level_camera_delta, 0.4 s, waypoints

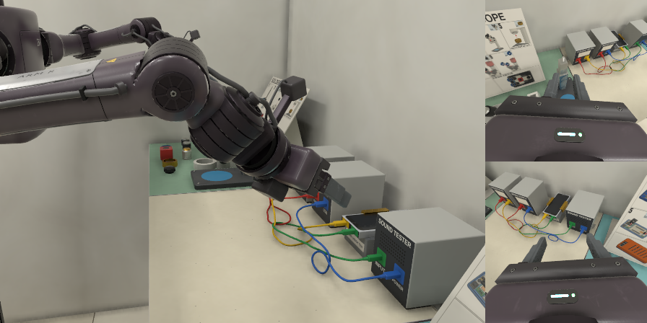R 109 216 561, 61 58 54, 67 0 -74, 80. L -72 155 1225, 80 57 -18, -21 0 -98, 28. Base. Camera 433, 0 30 96, 100 0 0

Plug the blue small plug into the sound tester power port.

done
